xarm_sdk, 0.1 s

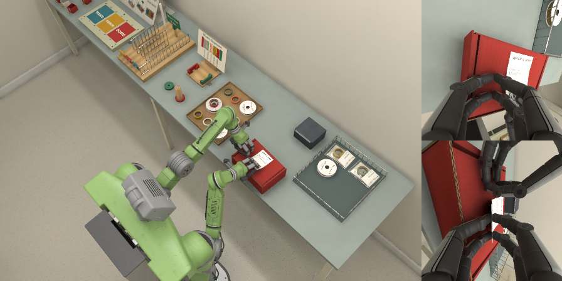R 582 0 107, 85 -6 -52, 52 -4 86, 0, tips 18 -5 146, 18 6 146, -18 6 146, -18 -5 147. L 620 79 96, 7 -47 -88, 7 -88 47, 0, tips 19 9 146, 18 -4 144, -18 -7 143, -18 6 146. Base. Camera -56 -597 1789, 30 43 -85, 73 -68 -9
right.set_servo_cartesian([581.8, 0.4, 107.3, 121.2, 0.0, 85.8])
right.set_gripper_position(0)
right.move_thumb(18.2, -5.1, 145.5)
right.move_index(18.4, 6.4, 145.9)
right.move_middle(-18.4, 5.8, 146.5)
right.move_ring(-18.4, -5.1, 146.7)
left.set_servo_cartesian([620.0, 79.4, 95.6, 151.8, -1.8, 5.4])
left.set_gripper_position(0)
left.move_thumb(18.5, 8.9, 145.6)
left.move_index(18.4, -3.9, 144.1)
left.move_middle(-18.4, -6.5, 142.6)
left.move_ring(-18.4, 5.9, 146.1)
base.move(0.0, 0.0, 0.0)

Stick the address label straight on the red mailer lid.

right.set_servo_cartesian([581.9, 0.0, 107.0, 121.3, 0.1, 85.8])
right.move_thumb(18.1, 3.5, 141.2)
right.move_index(18.9, -7.1, 139.4)
right.move_middle(-18.4, -11.8, 137.5)
right.move_ring(-17.4, 11.9, 137.7)
left.set_servo_cartesian([620.4, 78.8, 92.9, 151.8, -1.5, 5.4])
left.set_gripper_position(4)
left.move_thumb(18.5, 6.7, 144.3)
left.move_index(18.4, -5.2, 144.9)
left.move_middle(-18.4, -8.6, 143.8)
left.move_ring(-18.4, 2.6, 144.7)
